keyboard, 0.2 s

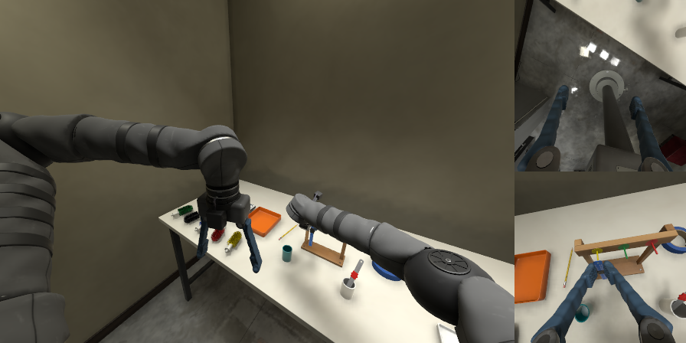R 243 494 618, 40 72 57, 82 0 -58, 14. L -67 331 301, 0 100 0, 96 0 -27, 124. Camera 1466, 0 36 93, 100 0 0

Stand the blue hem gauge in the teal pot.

R> a6 r6 s5 x5
